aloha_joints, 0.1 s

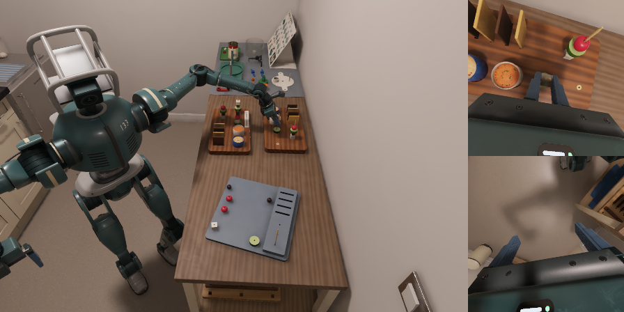R joints 145 87 -122 115 102 -109 29, 333 -417 233, 0 0 -100, 0 100 0, 110. L joints 88 111 -98 80 -95 51 15, 276 769 88, 36 34 -87, 69 -73 0, 20. Torso joints 394. Base. Camera 976 -233 1011, -51 50 -70, 70 72 0
[1.528, 1.932, -1.713, 1.389, -1.657, 0.884, 0.267, 0.19, 2.526, 1.521, -2.136, 2.009, 1.782, -1.903, 0.511, 1.00, 0.394, 0.000, 0.000, 0.000]

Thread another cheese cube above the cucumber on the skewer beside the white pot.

[1.519, 1.919, -1.785, 1.379, -1.644, 0.806, 0.279, 0.17, 2.527, 1.520, -2.135, 2.008, 1.783, -1.905, 0.510, 1.00, 0.393, 0.000, 0.000, 0.000]
